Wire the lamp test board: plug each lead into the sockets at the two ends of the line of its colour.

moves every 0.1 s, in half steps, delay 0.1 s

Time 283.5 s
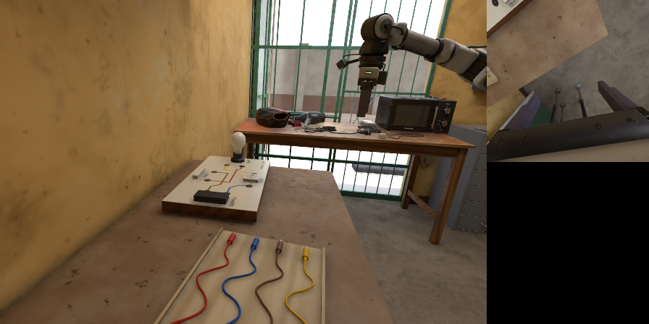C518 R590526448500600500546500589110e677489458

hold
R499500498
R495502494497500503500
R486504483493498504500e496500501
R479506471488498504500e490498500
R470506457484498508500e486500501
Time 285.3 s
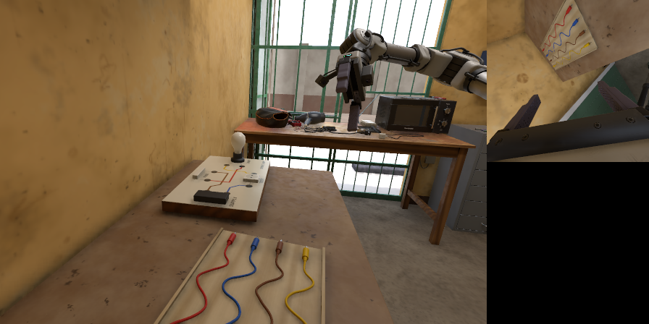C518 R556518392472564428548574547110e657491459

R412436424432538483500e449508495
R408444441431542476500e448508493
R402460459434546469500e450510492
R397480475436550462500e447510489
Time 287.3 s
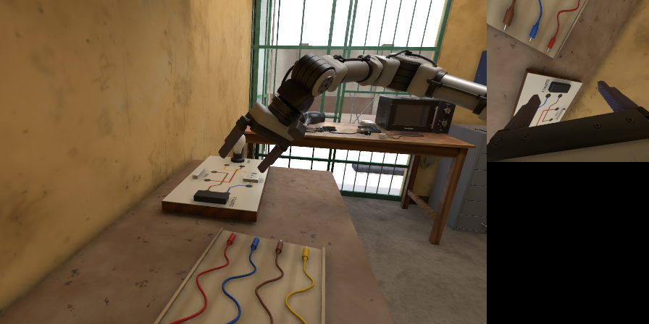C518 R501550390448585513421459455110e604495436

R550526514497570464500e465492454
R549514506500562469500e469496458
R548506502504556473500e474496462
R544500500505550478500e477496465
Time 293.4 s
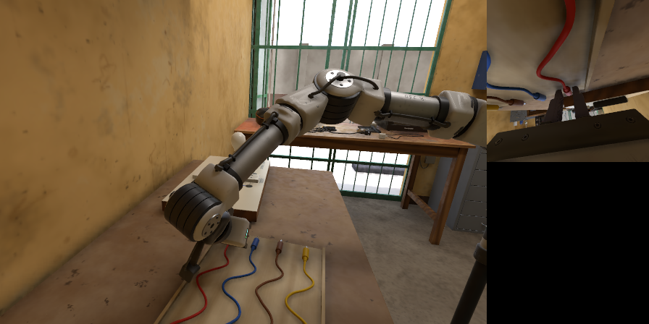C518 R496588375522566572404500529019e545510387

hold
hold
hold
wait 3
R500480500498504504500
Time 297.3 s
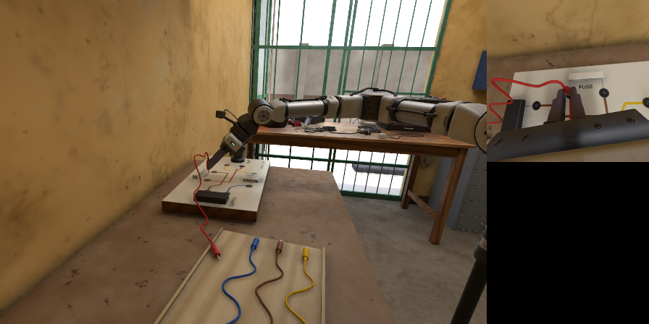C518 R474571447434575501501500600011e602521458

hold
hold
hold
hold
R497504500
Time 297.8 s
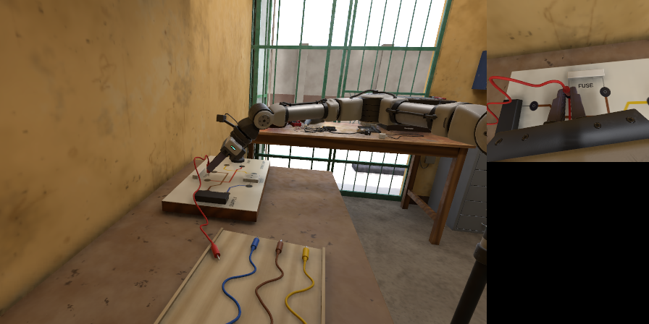C518 R474573448433574501502500600011e603522459

R496510498499500498500
R496512498
R497512497
R499512498498500501500
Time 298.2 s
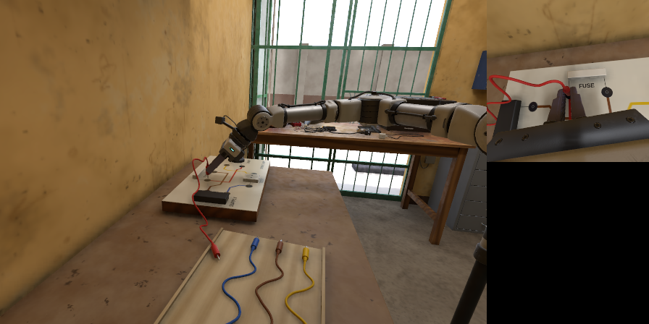C518 R473575447434575501502500600011e602523458

R499516498
R500524500
R500530500
R501534502
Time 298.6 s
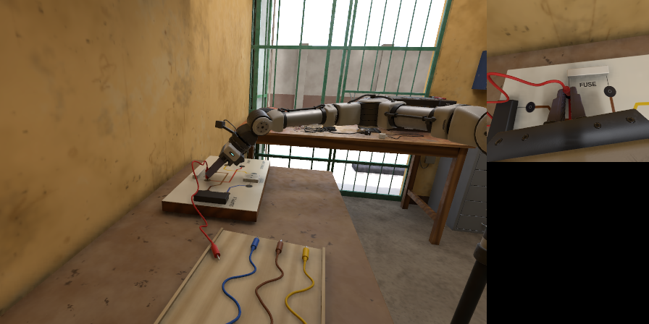C518 R473579447433574500502501600011e602525458

R501538502
R501536502
R503530500
R503524500e493498498
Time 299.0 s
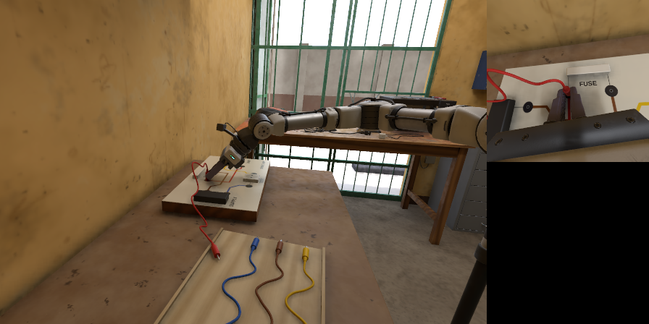C518 R473580447431572501502501600011e602528458

R502518499e493492498
R500512500
R500508500
hold
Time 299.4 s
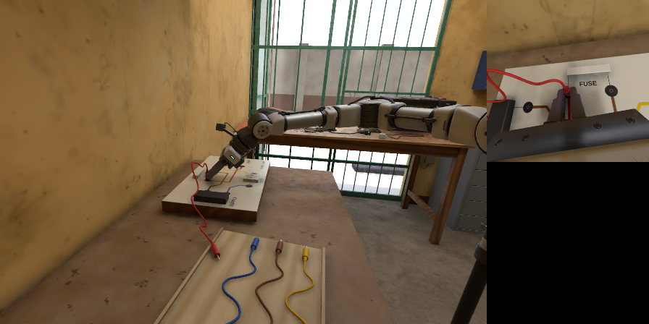C518 R473580447432573501502501600011e602526458

R503506500
hold
hold
R503502500
R503496500
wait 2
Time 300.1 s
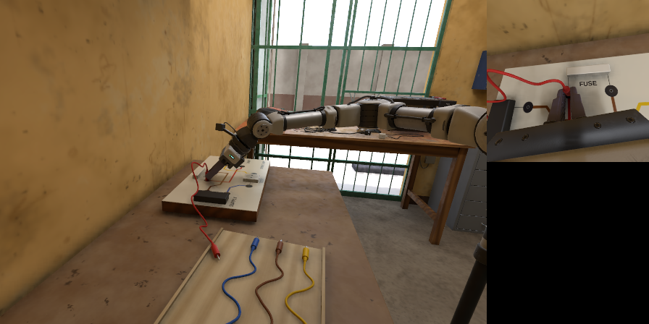C518 R473580447433574500502501600011e602526458

R503496500500500497511
hold
R503496500500500500500
hold
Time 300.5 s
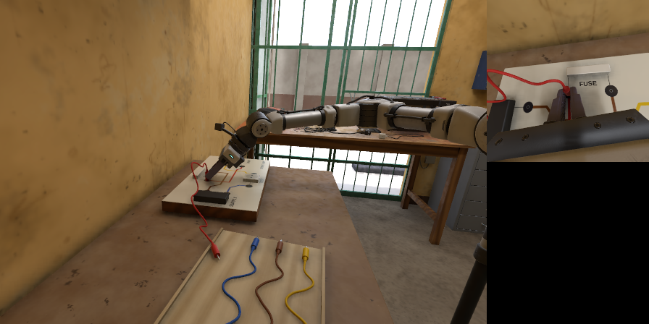C518 R473580447434575500502501600011e601526458

hold
hold
R507492499
R520478499
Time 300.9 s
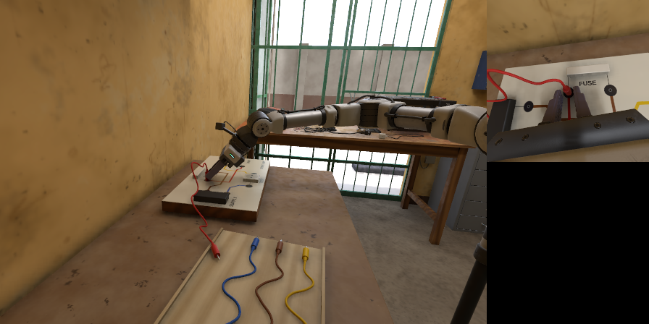C518 R473580447433574500502501600022e602526458

R532462498497502497500
R536448494495506491500
R530442486491510486500e506450501
R519444476486514480500e489446493
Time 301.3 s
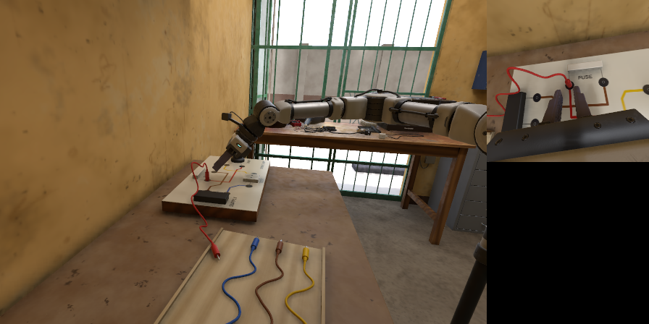C518 R480570446436577501505503600022e606521460

R510452468481516474500e470456486
R507464464480518472500e455462480
R504476458480518472500e457470479
R504484451482518471500e454476475
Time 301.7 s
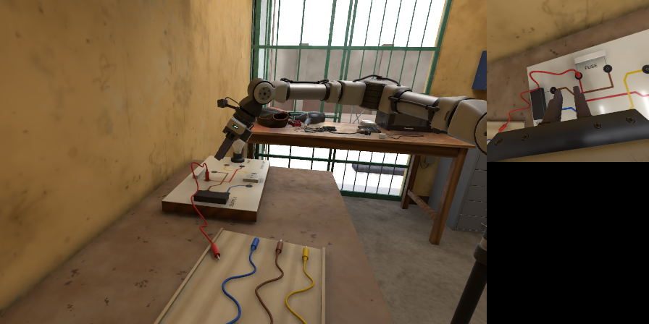C518 R482561439451587497519514597022e601511457

R504492445482518471500e450484474
R503496441481518474500e453488474
R503500441481518474500e456494474
R502502439480518472500e453496471
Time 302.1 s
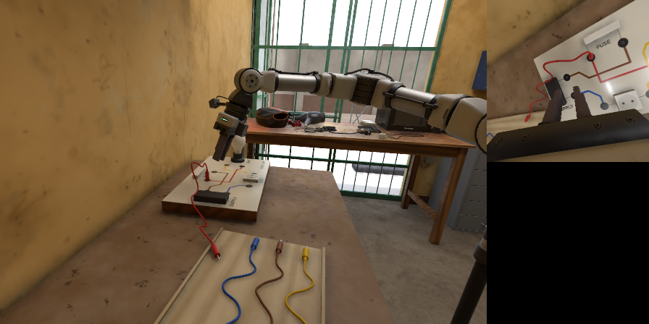C518 R483559427469594489536522591022e591507452

R504502438480518472500
R504500438482518471500
R504502438482518471500
R504504438481520474500
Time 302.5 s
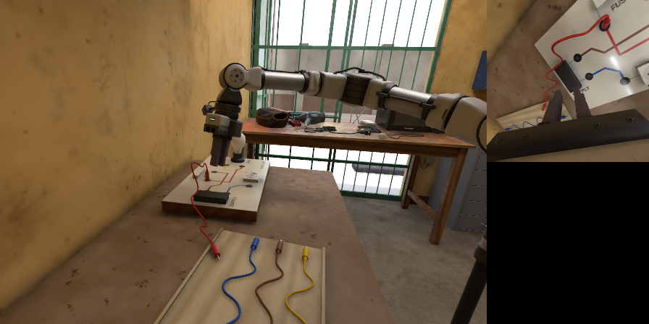C518 R483559414487597479552525581022e581507446

R504506438481520474500
R502508439480518472500e463510468
R502512442480518472500
R503514443480518472500
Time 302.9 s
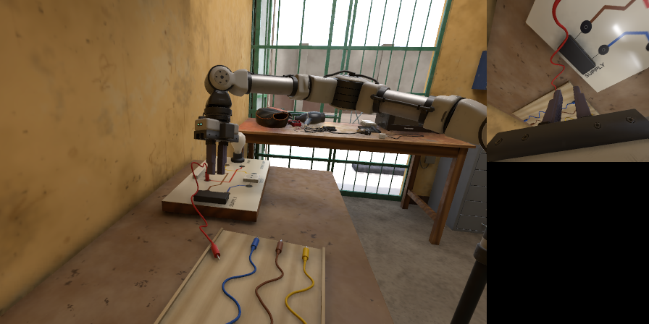C518 R484561401502594466568524569022e572510439

R503518443480518472500
R501522445481518474500
R503524446483518473500
R502526449482518471500
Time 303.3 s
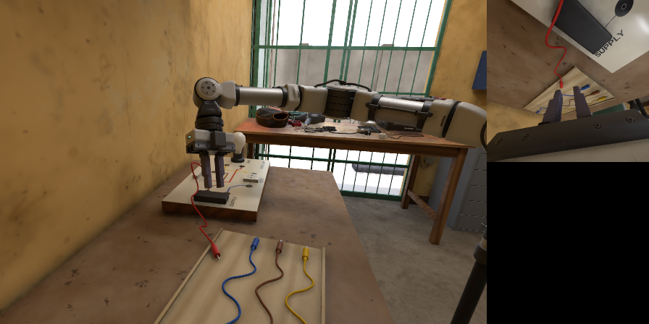C518 R484565389515586452581518556022e566516433

R500530449480518472500
R501532450481518474500e481534477
R502530455484518477500
R501524463486514480500
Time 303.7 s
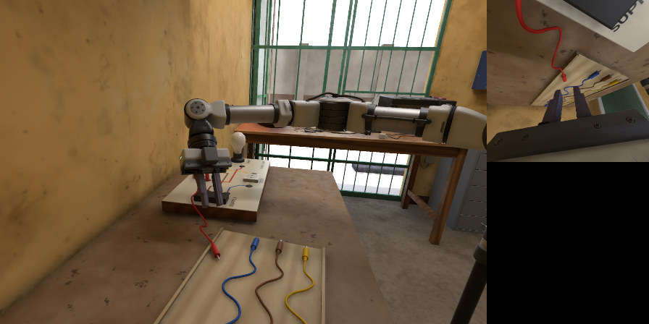C518 R485571378524575438590507542022e561524427

R499518473487510484500
R499512480491508489500
R500506490
R501502494499502498500
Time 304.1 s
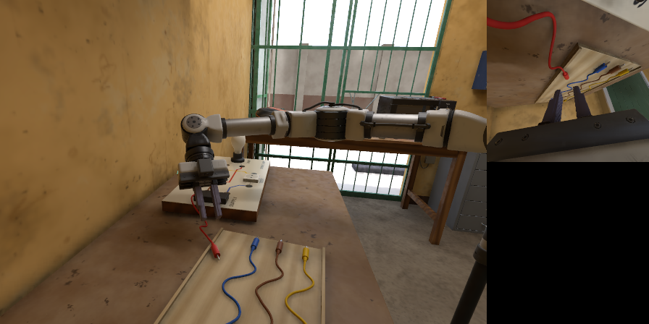C518 R485575373526567431594500535022e559529425

hold
hold
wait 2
R504510492503500500497
R508520481504498502500
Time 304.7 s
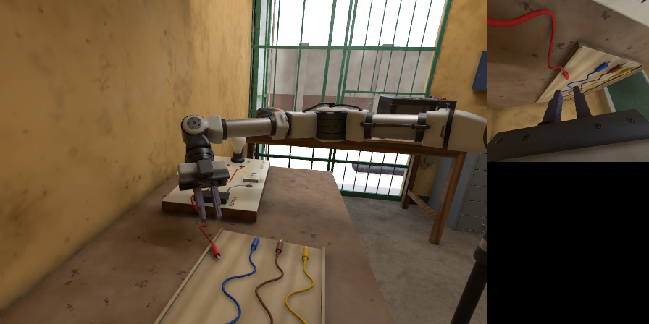C518 R485575372526567430594500535022e559530425

R512528467507498502500
R514532463508500504500
R510532468508500504500
R508528481
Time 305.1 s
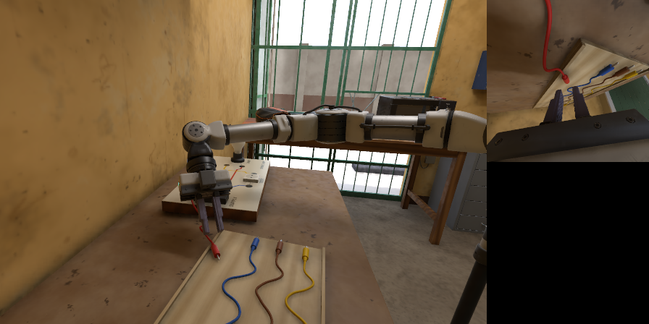C518 R487580366525570434593500536019e560531425

R504524489e497504497
R502520496
R504510499
R508504504
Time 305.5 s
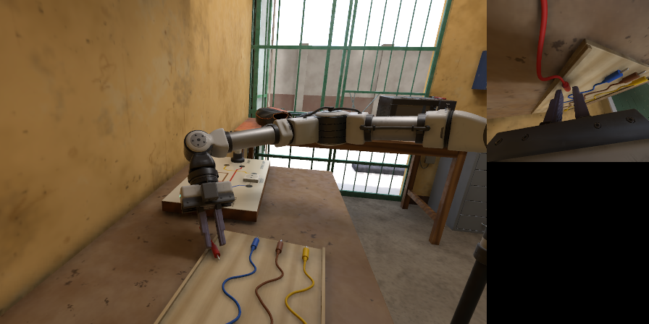C518 R488586363525572435593500536019e560532425

R509500505
R507500505
R504504502
R501506502
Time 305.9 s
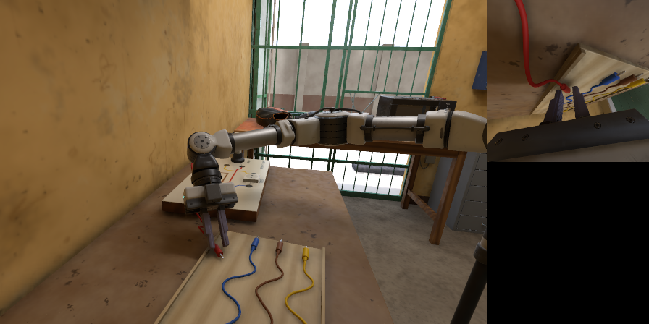C518 R490586364525572435593500536019e561533427

R500506500
hold
hold
R500500500501500502481
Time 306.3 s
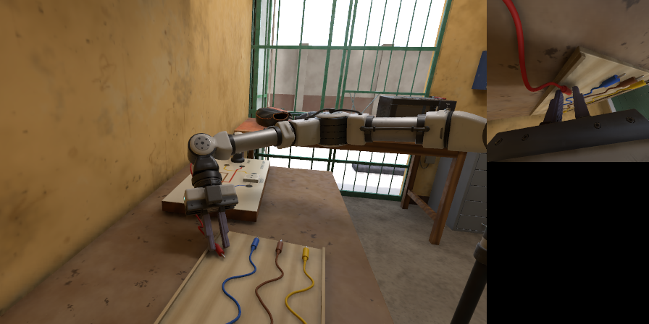C518 R490587364525572435593500536019e561533427

hold
hold
hold
hold
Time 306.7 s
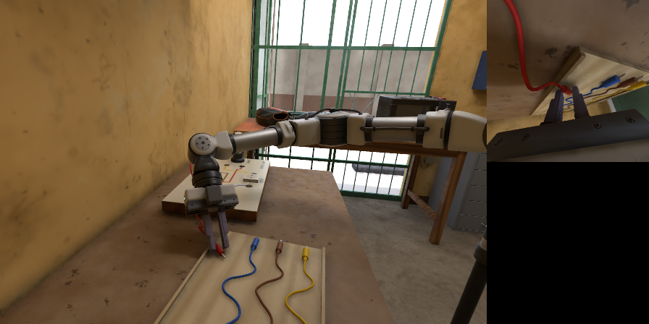C518 R490587364524572435593500536012e561533427

hold
hold
hold
R500480500501498502500
R499456506507494505500
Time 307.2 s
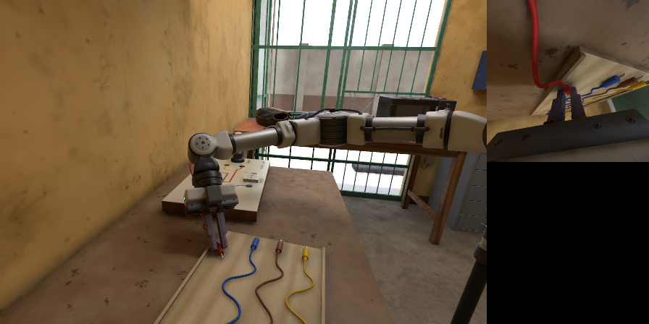C518 R490587364524572435593500536011e561533427

R502432522513492513500e505444516
R504420540517488517500e517428525
R507424566520486522500
R510438585523484525500
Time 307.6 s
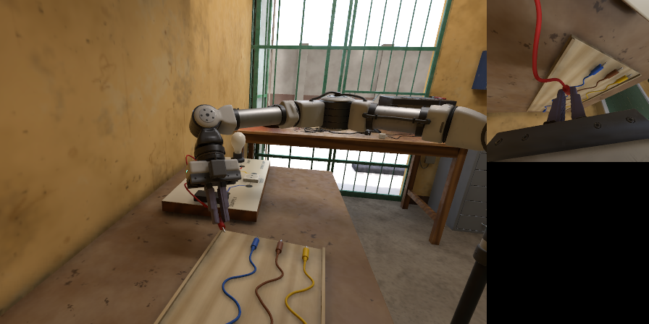C518 R490572370521581445590506543011e563523431

R511450599523482525500
R511452602523482525500e547446539
R511458602523482525500e547448536
R509464603524484527500e553456537
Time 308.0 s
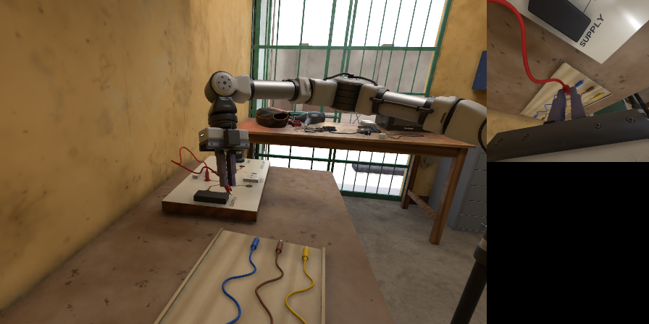C518 R492562388512591460583513554011e572511439

R510474608524484527500e557468539
R512482609523484525500e559474537
R510492610523482525500e559478534
R510498613524482527500
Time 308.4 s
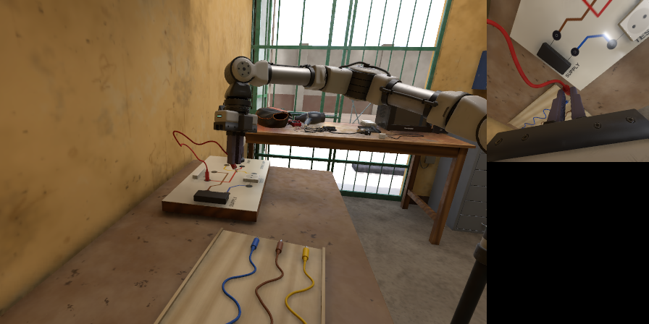C518 R495556414495598479571518568011e584503447

R510500613526484525500
R510500613524484527500e565500532
R510498613524484527500e568500530
R510498613523484525500e568504527
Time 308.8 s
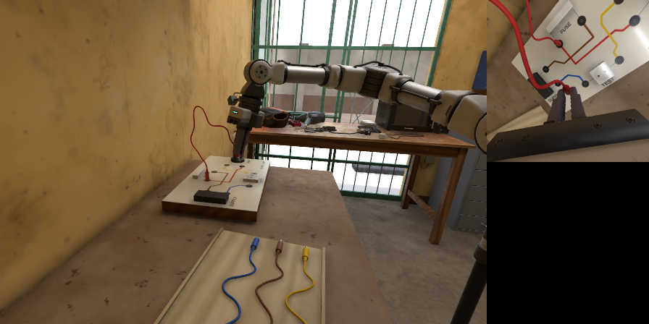C518 R497556439478597495558517580011e598502454

R511498612523484525500e566508524
R511498612524484527500e567514523
R511496612524484527500e566522521
R509498609524484527500e561526518
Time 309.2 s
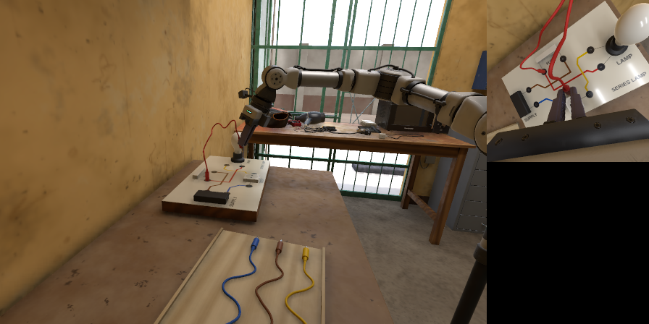C518 R500556463459591508545512589011e612504459

R507508597523484525500
R506522580520486522500
R503540552517490517500
R500556526511492514500e523540507
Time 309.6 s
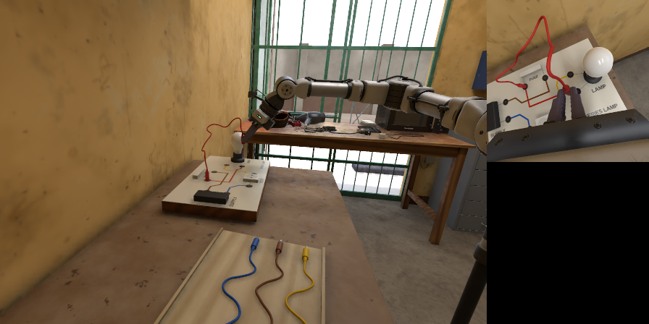C518 R502558482443581516533504594011e624511463

R499562508508494509500
R500560503506496508500
R500548500505496506500
R500532500504498505500
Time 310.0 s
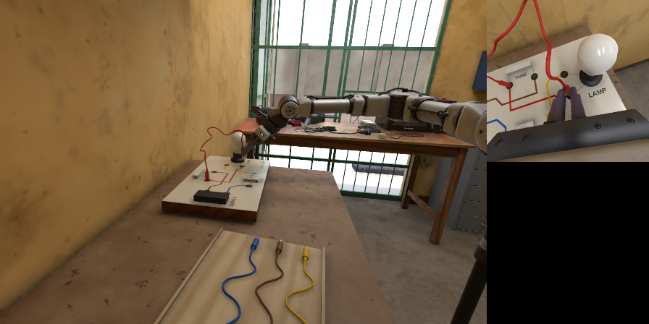C518 R501571484437575518529501596011e628520464

R500516500
R500506500500500500500
hold
hold
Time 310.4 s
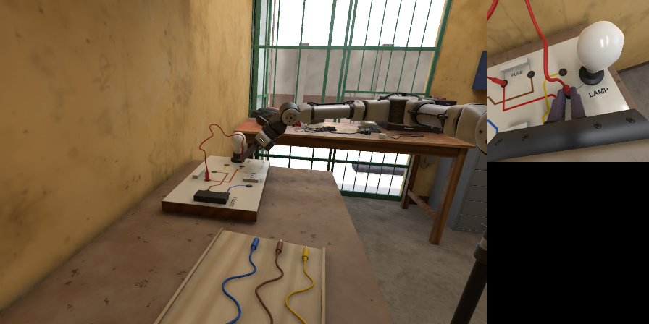C518 R501574484436574518528500596011e629523464

hold
hold
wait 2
R500508497501500502500
R500516497505500503500e503504500
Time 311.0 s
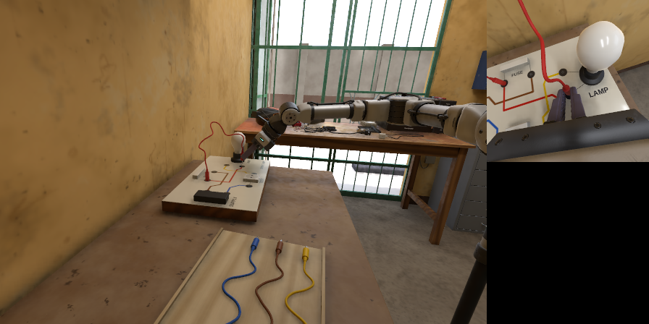C518 R501574484436574518528500596011e629523464

R500518500
R501516502501500502500
R500522500
R500528500
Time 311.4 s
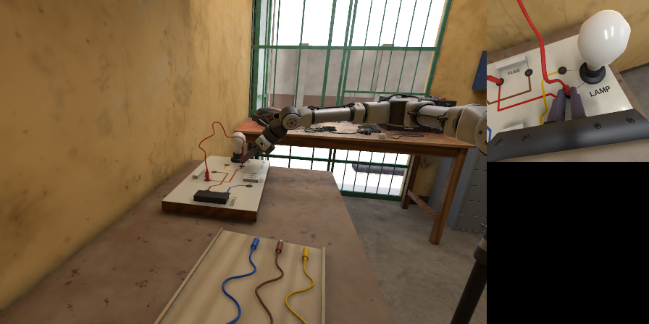C518 R501578484435573520528499596011e629525464

R502536499
R503540500
R501540502
R500530500
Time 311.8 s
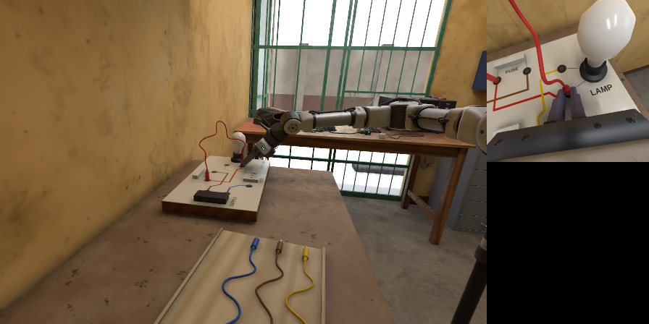C518 R501580484433571521528498596011e630528464

R500524500
R500518500e490488500
R500512500e490488500
R503508500
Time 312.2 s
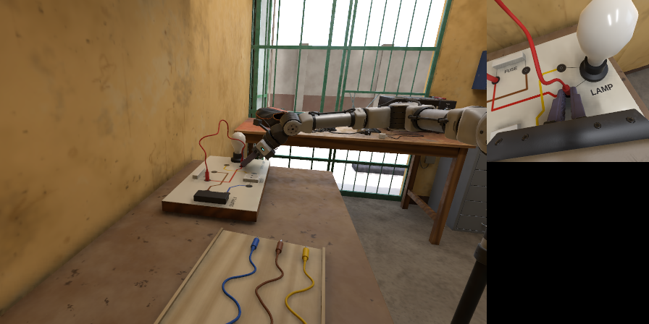C518 R501581484433571520528499596011e630527464

R503506500
hold
hold
hold
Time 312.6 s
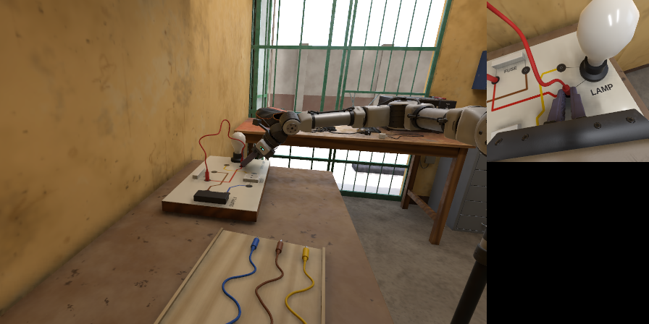C518 R501581484433572520528499596011e630527464

hold
hold
hold
hold
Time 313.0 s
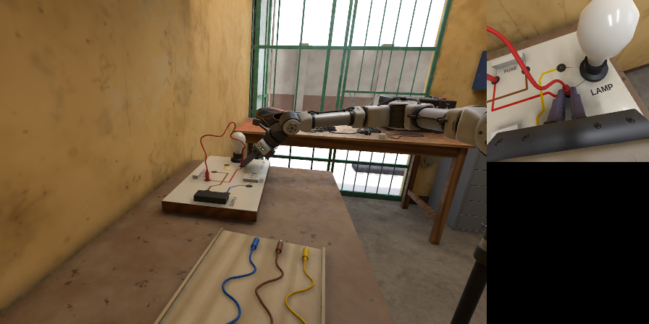C518 R501581484434572520528499596011e630527464

hold
hold
hold
hold
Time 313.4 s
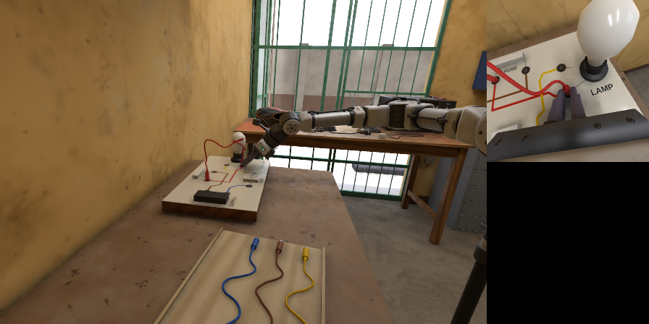C518 R501581484434572520528499596011e630527464

hold
hold
hold
hold
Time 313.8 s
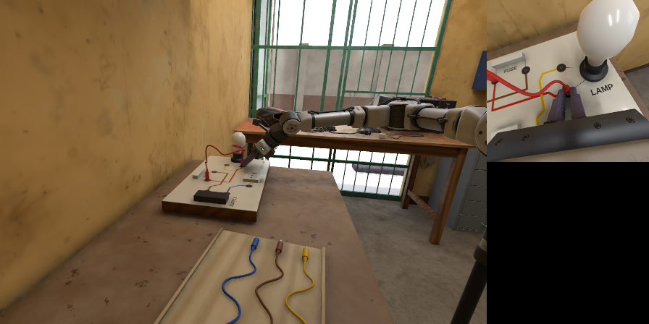C518 R501581484434572520528499596011e630527464

hold
R502502499
R502498499
hold
R501496502
hold
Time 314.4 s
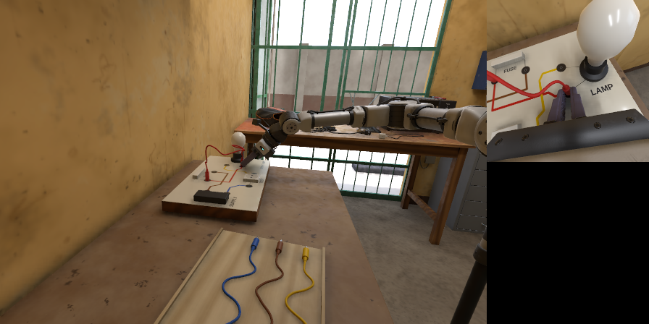C518 R501581484434573520528499596011e629526464

hold
R502496499500500500511
hold
hold
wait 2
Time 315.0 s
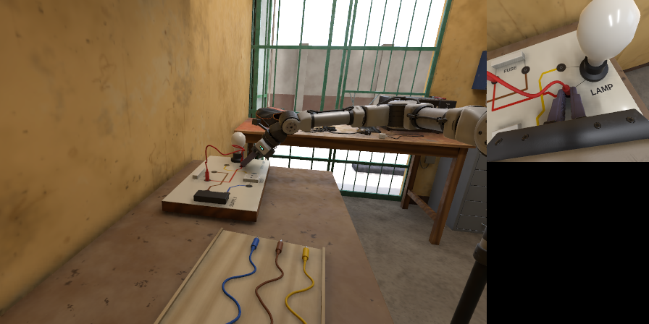C518 R501581484434573520528499596012e629526464

R501502502
R507494499
R521478494
R531460488500498497500
